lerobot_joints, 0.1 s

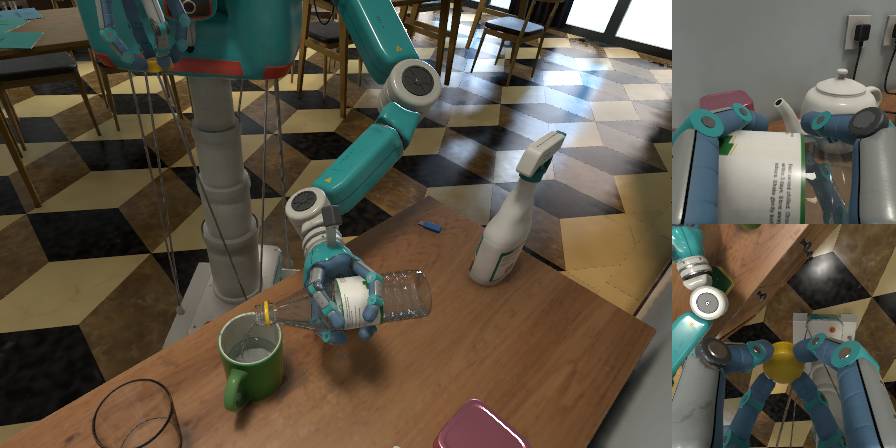R joints 106 17 -70 71 100 -86 -145, 451 92 361, 11 17 -98, -72 -67 -19, 24, tips 0 -20 122, 19 0 122, 0 18 121, -19 0 122. L joints 42 40 -63 73 -42 -60 -112, 665 358 137, 95 32 0, 23 -69 69, 33, tips 0 26 120, 24 0 119, 0 -21 119, -20 0 118. Torso joints 528. Camera 964 330 544, -77 0 -64, -5 100 6
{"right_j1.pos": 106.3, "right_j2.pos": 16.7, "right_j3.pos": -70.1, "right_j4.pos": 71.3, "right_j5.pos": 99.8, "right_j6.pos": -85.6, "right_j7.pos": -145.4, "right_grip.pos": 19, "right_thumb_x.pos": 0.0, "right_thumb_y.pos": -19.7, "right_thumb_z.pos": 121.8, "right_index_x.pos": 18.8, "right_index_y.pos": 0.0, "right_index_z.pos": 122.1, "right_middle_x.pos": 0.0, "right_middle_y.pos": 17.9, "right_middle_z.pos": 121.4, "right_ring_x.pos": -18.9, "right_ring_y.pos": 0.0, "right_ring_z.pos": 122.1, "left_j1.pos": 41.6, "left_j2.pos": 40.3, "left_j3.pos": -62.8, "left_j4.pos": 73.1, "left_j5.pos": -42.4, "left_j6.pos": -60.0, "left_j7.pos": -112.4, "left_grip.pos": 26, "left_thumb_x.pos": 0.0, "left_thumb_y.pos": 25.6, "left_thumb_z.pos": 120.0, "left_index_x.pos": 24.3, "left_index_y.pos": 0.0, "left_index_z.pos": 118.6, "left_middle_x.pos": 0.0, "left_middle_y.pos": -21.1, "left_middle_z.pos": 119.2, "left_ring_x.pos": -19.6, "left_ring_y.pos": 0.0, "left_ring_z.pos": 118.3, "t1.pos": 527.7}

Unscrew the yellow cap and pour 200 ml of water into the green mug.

{"right_j1.pos": 106.3, "right_j2.pos": 16.8, "right_j3.pos": -70.1, "right_j4.pos": 71.3, "right_j5.pos": 99.8, "right_j6.pos": -85.6, "right_j7.pos": -145.4, "right_grip.pos": 7, "right_thumb_x.pos": 0.0, "right_thumb_y.pos": 6.4, "right_thumb_z.pos": 105.7, "right_index_x.pos": -21.3, "right_index_y.pos": 5.0, "right_index_z.pos": 85.1, "right_middle_x.pos": 1.0, "right_middle_y.pos": -20.1, "right_middle_z.pos": 90.4, "right_ring_x.pos": 19.2, "right_ring_y.pos": 5.0, "right_ring_z.pos": 91.1, "left_j1.pos": 41.8, "left_j2.pos": 40.6, "left_j3.pos": -63.0, "left_j4.pos": 73.6, "left_j5.pos": -41.8, "left_j6.pos": -60.2, "left_j7.pos": -113.8, "left_grip.pos": 15, "left_thumb_x.pos": 0.0, "left_thumb_y.pos": 12.0, "left_thumb_z.pos": 115.5, "left_index_x.pos": 8.8, "left_index_y.pos": 0.0, "left_index_z.pos": 113.4, "left_middle_x.pos": 0.0, "left_middle_y.pos": -0.8, "left_middle_z.pos": 110.6, "left_ring_x.pos": -3.0, "left_ring_y.pos": 0.0, "left_ring_z.pos": 112.2, "t1.pos": 527.7}
